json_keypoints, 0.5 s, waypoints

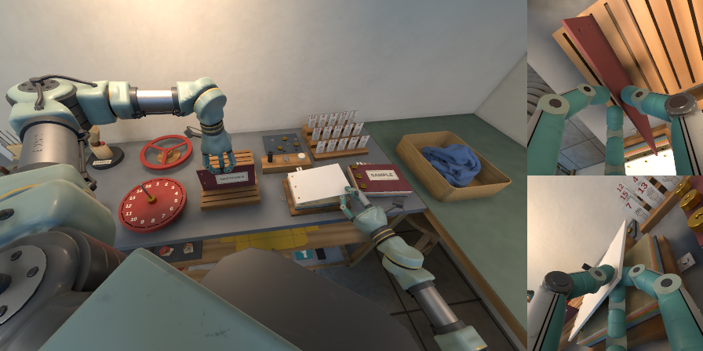R 583 -20 84, 68 74 0, 7 -6 -100, 0, tips 0 -8 145, 5 5 144, -5 6 144. L 434 369 146, 0 0 -100, 81 59 0, 13, tips 0 16 146, 13 -7 145, -12 -7 145. Base. Head 28 48. Camera 95 38 623, 59 31 -75, 46 -89 0
{"right": {"points": [502.1, -108.8, 83.8, 582.5, -19.7, 93.6, 583.9, -20.9, 73.7], "thumb": [0.0, -8.5, 144.9], "index": [4.7, 5.2, 143.9], "middle": [-5.2, 5.6, 143.9]}, "left": {"points": [434.1, 369.5, 265.8, 447.6, 379.1, 145.8, 420.6, 359.3, 145.9], "thumb": [0.0, 15.7, 145.6], "index": [12.7, -7.2, 145.4], "middle": [-12.0, -7.2, 145.4]}, "base": [0.0, 0.0, 0.000], "head": [0.483, 0.844]}

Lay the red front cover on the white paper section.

{"right": {"points": [502.1, -108.9, 73.0, 581.6, -18.9, 97.3, 584.8, -22.0, 48.2], "thumb": [0.0, 17.1, 127.0], "index": [-23.3, -12.9, 116.9], "middle": [21.4, -13.0, 117.9]}, "left": {"points": [434.4, 369.0, 261.4, 449.7, 379.9, 141.4, 419.5, 357.7, 141.4], "thumb": [0.0, 16.0, 145.7], "index": [14.4, -8.2, 146.5], "middle": [-14.4, -8.9, 146.2]}, "base": [-0.1, 0.1, 0.000], "head": [0.481, 0.844]}
